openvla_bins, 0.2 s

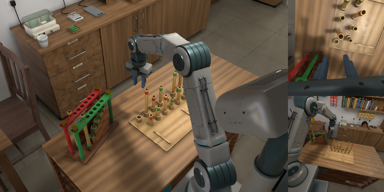R -22 -58 1300, 0 72 69, 88 33 -34, 32. Base. Camera 1119, 0 -72 -69

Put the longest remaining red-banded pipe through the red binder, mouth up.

147 126 148 128 128 128 75 128 128 128
